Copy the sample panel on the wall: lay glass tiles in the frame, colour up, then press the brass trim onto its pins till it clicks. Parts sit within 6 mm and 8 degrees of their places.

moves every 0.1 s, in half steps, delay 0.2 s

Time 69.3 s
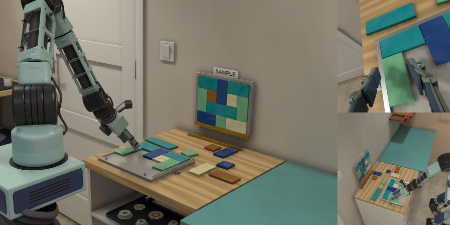C517 R464646649535573559572520433054e406516589

R603494525494502496500
R610500526495502493500
R613500524495502493500
R609500524496502495500e584518502
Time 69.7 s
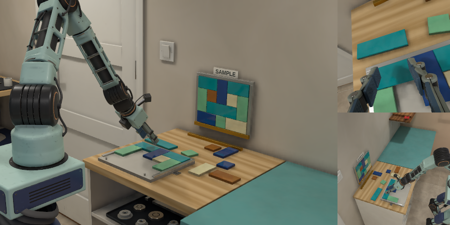C517 R485643654538574555572515432054e418515589

R609500524496502495500e588520496
R609500524495502493500
R608500527493500494500
R605504526496500495500
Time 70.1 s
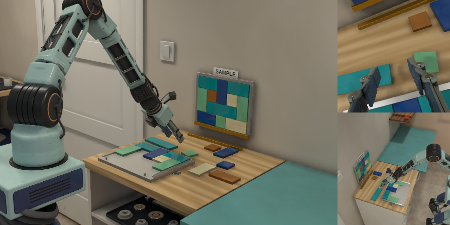C517 R506643659541575552571510430054e435520590

R604508522496502495500
R595516522496502495500
R586520521498502495500
R564522516498500496500
